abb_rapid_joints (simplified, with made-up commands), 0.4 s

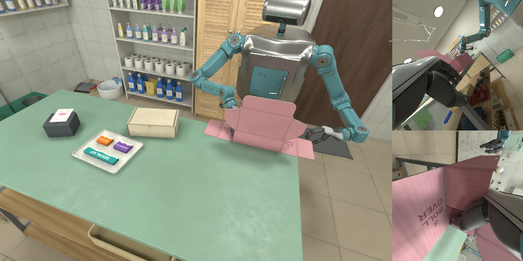R joints 50 36 -54 111 43 -51 -59, 560 -81 802, 77 0 -64, -14 98 -16, 0, tips 16 39 124, 21 51 126, 2 49 123. L joints -1 37 16 92 120 -82 -91, 390 295 766, 22 -66 -72, -23 68 -69, 40, tips 15 -19 124, 21 -74 125, 4 -74 125. Torso joints 208. Base. Camera 1382 25 1465, -73 -28 -63, -38 92 3
T_ROB_R: MoveAbsJ [50.4,36.4,-54.0,111.5,42.8,-50.7,-59.1], v10, fine, tool0;
T_ROB_R: g_MoveTo 0.0;
T_ROB_R: Set_thumb [15.6,38.9,123.6];
T_ROB_R: Set_index [20.7,50.8,125.7];
T_ROB_R: Set_middle [2.0,49.3,122.9];
T_ROB_L: MoveAbsJ [-0.9,36.5,15.8,92.0,119.5,-82.5,-90.8], v10, fine, tool0;
T_ROB_L: g_MoveTo 40.0;
T_ROB_L: Set_thumb [14.9,-19.1,124.5];
T_ROB_L: Set_index [21.2,-74.0,125.4];
T_ROB_L: Set_middle [4.0,-74.2,125.1];
Set_torso [207.9];
Set_base [0.0,0.0,0.0];

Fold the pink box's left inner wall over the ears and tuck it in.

T_ROB_R: MoveAbsJ [49.4,36.4,-54.5,110.6,41.2,-49.1,-59.8], v20, fine, tool0;
T_ROB_R: Set_thumb [21.1,77.0,101.7];
T_ROB_R: Set_index [18.3,22.7,109.7];
T_ROB_R: Set_middle [4.5,40.8,117.6];
T_ROB_L: MoveAbsJ [10.7,32.7,7.9,73.9,115.1,-85.5,-100.5], v200, fine, tool0;
T_ROB_L: g_MoveTo 40.4;
T_ROB_L: Set_thumb [15.0,-19.0,124.5];
T_ROB_L: Set_index [21.2,-74.7,125.6];
T_ROB_L: Set_middle [4.1,-74.5,125.2];
